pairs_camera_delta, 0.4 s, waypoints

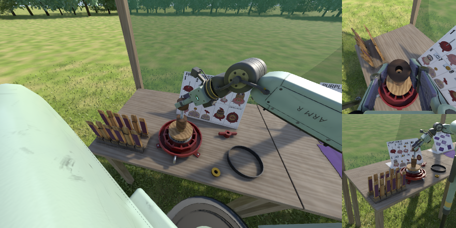R 52 -52 477, -49 16 86, 72 -48 50, 50. Base. Camera 1351, 0 -72 -69

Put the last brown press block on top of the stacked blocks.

position x=+0 y=+18 z=+19 rotation rx=+0.0 ry=+0.3 rz=-0.3 grip=-7
